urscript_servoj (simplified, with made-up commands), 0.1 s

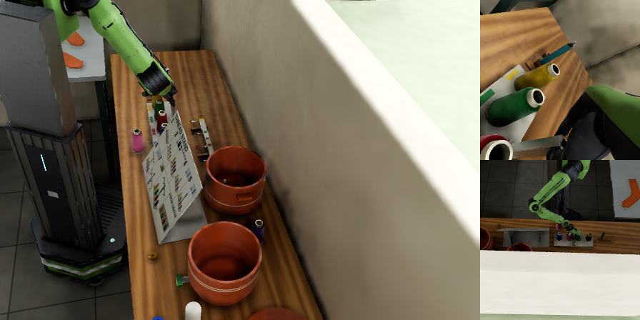R joints -48 53 116 -26 17, 281 -372 141, 17 -35 -92, 89 46 -1, 5, tips 16 33 124, 16 60 125, 6 45 63, -10 43 55. Torso joints 864. Camera -1209 -952 1316, 72 12 -69, 25 -96 9
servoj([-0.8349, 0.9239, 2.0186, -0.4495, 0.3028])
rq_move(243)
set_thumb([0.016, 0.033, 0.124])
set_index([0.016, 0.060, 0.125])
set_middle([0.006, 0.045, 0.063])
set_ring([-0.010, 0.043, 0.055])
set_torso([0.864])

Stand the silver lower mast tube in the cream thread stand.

servoj([-0.8318, 0.9174, 2.0174, -0.4503, 0.2964])
rq_move(244)
set_thumb([0.016, 0.032, 0.124])
set_index([0.016, 0.061, 0.125])
